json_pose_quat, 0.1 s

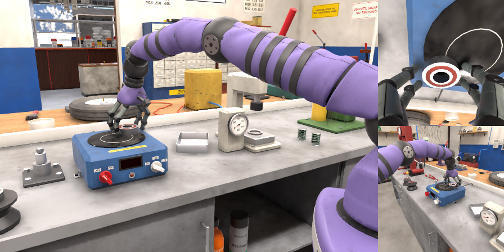R 730 -347 125, 26 -14 -96, 50 87 1, 78, tips 18 -47 147, 18 47 147, -18 46 147, -18 -46 147. Camera 259 547 391, 27 -93 -26, -96 -28 0
{"arm": {"position": [0.730, -0.347, 0.125], "rotation": [0.145, 0.256, 0.955, -0.036], "gripper": 0.078, "thumb": [0.018, -0.047, 0.147], "index": [0.018, 0.047, 0.147], "middle": [-0.018, 0.046, 0.147], "ring": [-0.018, -0.046, 0.147]}}

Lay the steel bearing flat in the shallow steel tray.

{"arm": {"position": [0.729, -0.347, 0.123], "rotation": [0.144, 0.256, 0.955, -0.037], "gripper": 0.049, "thumb": [0.018, -0.034, 0.145], "index": [0.018, 0.025, 0.144], "middle": [-0.018, 0.024, 0.144], "ring": [-0.018, -0.023, 0.144]}}
